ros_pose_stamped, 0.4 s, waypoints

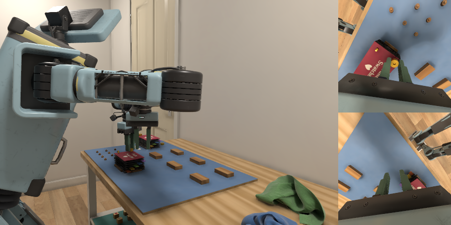R 341 -181 143, 0 0 -100, -86 51 0, 28. L 384 42 78, 1 0 -100, 90 43 1, 20. Base. Camera -22 -947 358, 52 85 -11, 85 -52 1
right_pose: {position: {x: 0.3406, y: -0.1811, z: 0.1426}, orientation: {x: -0.493, y: 0.870, z: -0.001, w: 0.000}}
right_gripper: {position: 0.0280}
left_pose: {position: {x: 0.3842, y: 0.0421, z: 0.0782}, orientation: {x: 0.535, y: 0.845, z: 0.002, w: 0.002}}
left_gripper: {position: 0.0204}
base: {forward: 0.0000, left: 0.0000, turn_left: 0.000}

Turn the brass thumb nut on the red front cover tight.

right_pose: {position: {x: 0.3405, y: -0.1811, z: 0.1422}, orientation: {x: -0.493, y: 0.870, z: 0.000, w: 0.000}}
left_pose: {position: {x: 0.3850, y: 0.0414, z: 0.0780}, orientation: {x: 0.849, y: 0.528, z: 0.000, w: 0.002}}
left_gripper: {position: 0.0004}
